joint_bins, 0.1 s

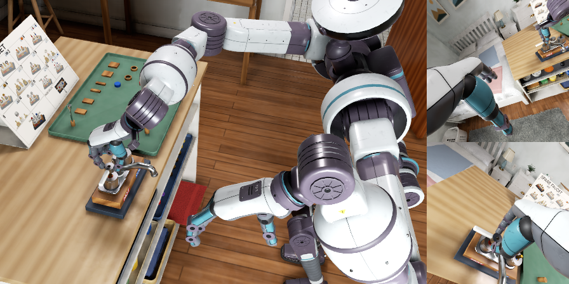R joints 128 -7 -89 71 58 -91 88, 796 308 991, 0 -1 -100, 98 -18 0, 11, tips 22 37 153, 23 80 155, 8 56 79. L joints 15 78 72 104 87 -108 3, 451 679 1229, 1 0 -100, -100 0 -1, 119, tips 21 14 152, 30 -130 154, 6 -130 154. Torso joints 351. Camera 505 1171 1927, 0 -73 -68, -100 -6 6

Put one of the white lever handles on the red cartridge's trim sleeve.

128 127 128 127 128 126 131 0 129 127 128 128 128 128 128 128 128 128 128 128 128 128 128 128 255 128 128 128 128 128 128 128 128 128 128
